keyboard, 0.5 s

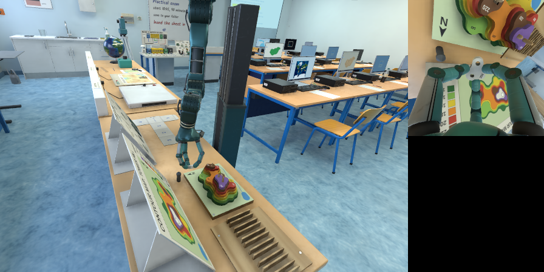R -24 490 637, 13 86 -49, 34 -50 -79, 28, tips 0 -23 151, 19 11 151, -19 11 151. Base. Camera 1407, 3 49 87, 100 -7 0

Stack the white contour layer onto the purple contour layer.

> d63 r23 s27 i6 q39 j13 x15
